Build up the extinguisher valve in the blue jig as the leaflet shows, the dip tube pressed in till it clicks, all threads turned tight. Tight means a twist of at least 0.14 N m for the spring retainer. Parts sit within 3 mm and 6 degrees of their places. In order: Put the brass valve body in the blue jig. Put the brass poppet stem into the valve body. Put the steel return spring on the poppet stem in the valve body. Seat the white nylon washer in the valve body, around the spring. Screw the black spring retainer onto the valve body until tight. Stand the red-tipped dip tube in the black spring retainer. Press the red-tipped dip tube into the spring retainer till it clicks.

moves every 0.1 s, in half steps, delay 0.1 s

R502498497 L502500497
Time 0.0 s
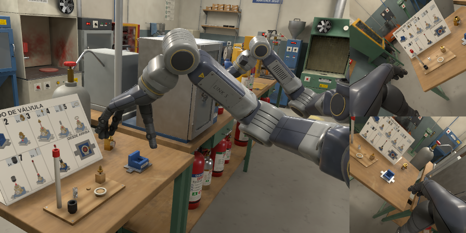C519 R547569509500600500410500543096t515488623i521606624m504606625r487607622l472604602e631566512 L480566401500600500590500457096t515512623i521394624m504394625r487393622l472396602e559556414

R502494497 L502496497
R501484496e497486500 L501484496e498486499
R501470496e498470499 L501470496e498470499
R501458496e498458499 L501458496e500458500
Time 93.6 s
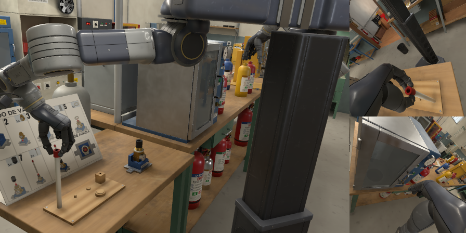C519 R592536579500600500464500593096t515488623i521606624m504606625r487607622l472604602e655533524 L421598441500600500400500498017t515469624i524438625m506437625r490460566l479461560e443519394

L501494498r500500497e499490502
L501484498i499504499r500500497l501499497e500484500
L503462500m500504499r500500497e500476497
L504438501r500500497l500500498e502468494
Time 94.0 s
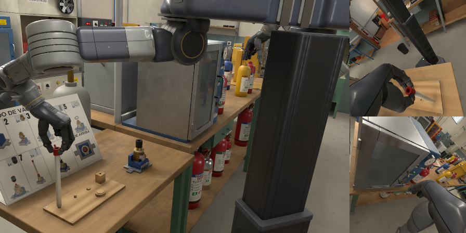C519 R592536579500600500464500593096t515488623i521606624m504606625r487607622l472604602e655533524 L421595441500600500400500498013t515467624i523439625m506439625r490460562l479460556e443518394

L515420516t500494499r500500497l500500498e504462495
L532414547l500500498e500454503
L550428573t500493498r500499497l500499498e491464518
L560442587e485478526
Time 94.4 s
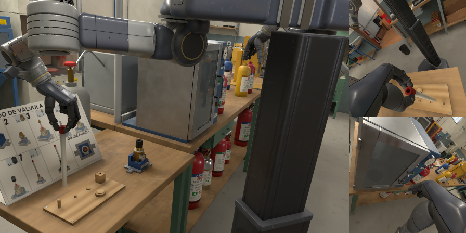C519 R592536579500600500464500593096t515488623i521606624m504606625r487607622l472604602e655533524 L425578448499600500400499498013t515467624i523439625m506439625r491460559l479460553e443509393

L564458595e478484539
L565468596t501493498r499499498l500499498e475488546
L567476598e472494557
L566480599e472494564
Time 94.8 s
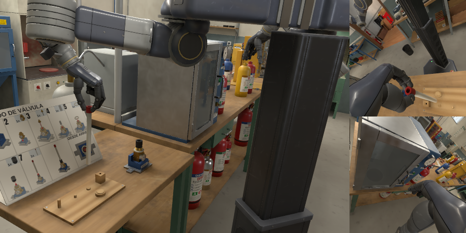C519 R592536579500600500464500593096t515488623i521606624m504606625r487607622l472604602e655533524 L439570469499600500400499498013t515467624i523439625m506439625r490458557l478459551e439505401

L567484600e472498574
L568486599e475498584
L567490600e478502589
L567494600e484506595
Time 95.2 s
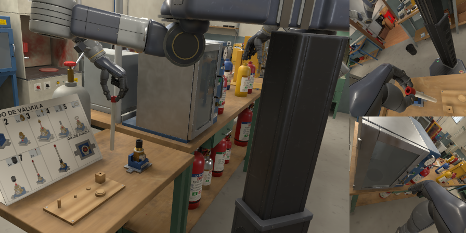C519 R592536579500600500464500593096t515488623i521606624m504606625r487607622l472604602e655533524 L454567491500600500400500498013t515467624i523439625m506439625r490458556l478458551e433503417

L567498598e490506600
L565502594e497508600
L554506578e502510587
L536508552e504512561
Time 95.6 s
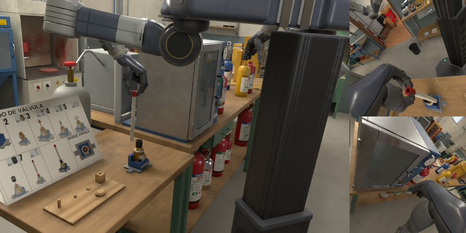C519 R592536579500600500464500593096t515488623i521606624m504606625r487607622l472604602e655533524 L469567513500600500400500498013t515467624i523439625m506439625r490458556l478458551e432504439

L520506527e503508532
Le502504514
hold
hold
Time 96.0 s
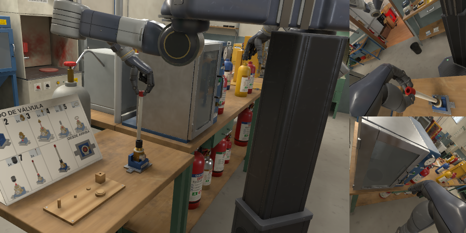C519 R592536579500600500464500593096t515488623i521606624m504606625r487607622l472604602e655533524 L473568518500600500400500498013t515467624i523439625m506439625r490458556l478458551e432506447

hold
hold
hold
L500500497
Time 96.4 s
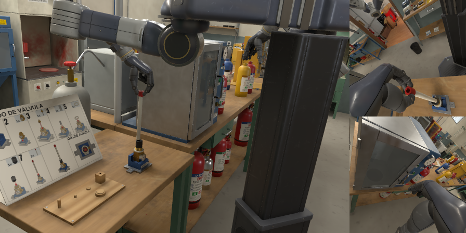C519 R592536579500600500464500593096t515488623i521606624m504606625r487607622l472604602e655533524 L473568518500600500400500498013t515467624i523439625m506439625r490458556l478458551e432506447

L500500497
hold
hold
L501502498504500498500
L500506500508500496500i500503500m500504498r500499500
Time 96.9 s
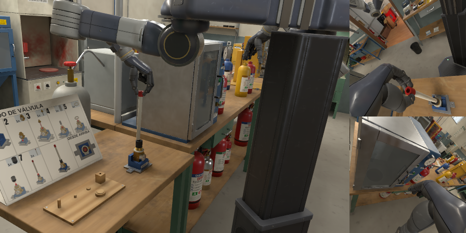C519 R592536579500600500464500593096t515488623i521606624m504606625r487607622l472604602e655533524 L473568518500600500400500498013t515467624i523439625m506439625r490458556l478458551e432506447

L500518500
L501526498
L502524497t500496499i500502499m500503499l500500501
L500520497t500496499r500500501e501506506
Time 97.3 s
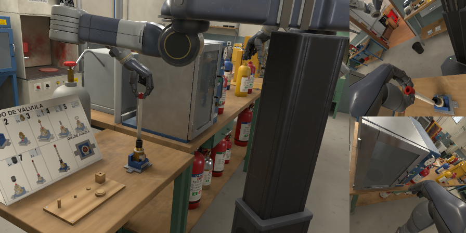C519 R592536579500600500464500593096t515488623i521606624m504606625r487607622l472604602e655533524 L473571519502600504400502498012t515467624i524439626m506440624r490458556l478458551e432509446

L500514497t500495499i499503499
Lt500493498
Lt500496499
Li500503499m499502499
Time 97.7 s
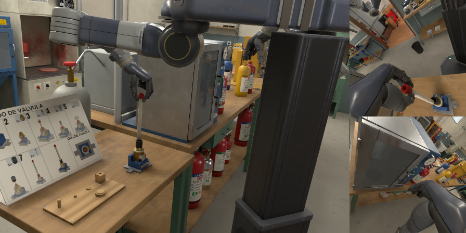C519 R592536579500600500464500593096t515488623i521606624m504606625r487607622l472604602e655533524 L473574519502600504400502498010t515465623i523440625m507441624r490458557l478458552e432510446

hold
Lt500496499
hold
L500498497
